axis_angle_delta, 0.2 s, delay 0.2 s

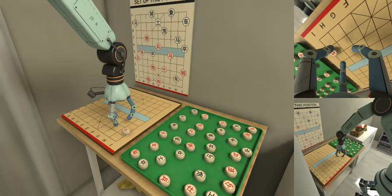R 451 -10 65, 0 1 -100, 97 24 0, 53, tips 0 -34 147, 29 17 147, -30 17 147. Base. Camera 36 -404 413, 76 49 -43, 52 -85 -4

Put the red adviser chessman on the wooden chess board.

position: -1.1 -3.1 -0.5; rotation: -0.54 0.09 0.84 0.2; gripper: 5.3; thumb: 0.0 0.0 0.0; index: 0.0 0.0 0.0; middle: -0.1 0.0 0.0
